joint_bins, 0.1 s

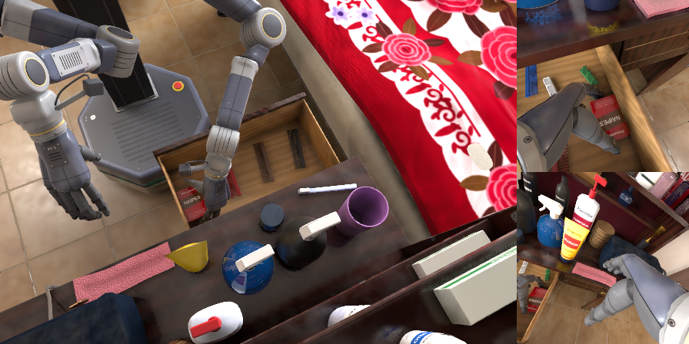R joints -55 69 49 106 -52 -98 -13, 518 -99 351, 8 13 -99, 98 -18 6, 96, tips 15 -12 123, 21 106 124, 4 106 125, -13 107 122, -28 104 102. L joints 36 55 -90 72 62 -50 51, 536 60 38, -30 -47 -83, -94 0 34, 96, tips 15 13 123, 24 -106 124, 6 -106 126, -10 -41 66, -21 -39 59. Torso joints 443. Camera 842 53 1079, -28 18 -94, 42 90 5

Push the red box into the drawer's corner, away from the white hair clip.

128 128 128 128 128 128 128 255 128 128 128 128 128 128 128 128 128 128 128 128 128 128 128 129 127 127 130 126 128 130 244 128 122 129 128 138 129 128 134 128 128 128 128 128 128 128 128
